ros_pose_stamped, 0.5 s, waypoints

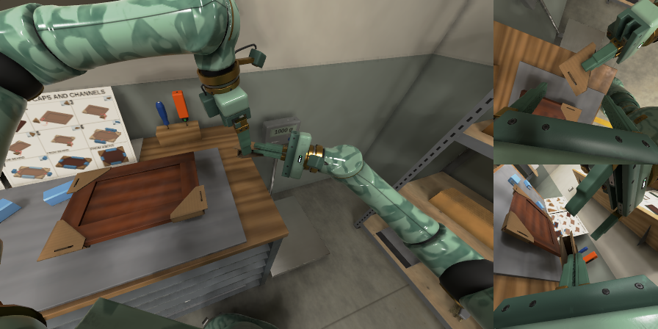R 496 56 216, 9 100 0, 38 -3 93, 2. L 471 110 269, 19 -10 -98, -78 -62 -8, 103. Base. Head 12 45. Camera 159 17 493, 69 15 -71, 21 -98 0
right_pose: {position: {x: 0.4961, y: 0.0565, z: 0.2163}, orientation: {x: -0.168, y: -0.688, z: -0.699, w: 0.103}}
right_gripper: {position: 0.0021}
left_pose: {position: {x: 0.4706, y: 0.1101, z: 0.2694}, orientation: {x: 0.893, y: -0.438, z: 0.107, w: 0.005}}
left_gripper: {position: 0.1035}
base: {forward: 0.0000, left: 0.0000, turn_left: 0.000}
head: {pan: 0.209, tilt: 0.787}

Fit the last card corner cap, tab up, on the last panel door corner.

right_pose: {position: {x: 0.4957, y: 0.0563, z: 0.2166}, orientation: {x: -0.028, y: -0.708, z: -0.704, w: -0.040}}
right_gripper: {position: 0.0002}
left_pose: {position: {x: 0.4988, y: 0.1140, z: 0.2730}, orientation: {x: 0.678, y: -0.735, z: 0.012, w: -0.004}}
head: {pan: 0.207, tilt: 0.787}
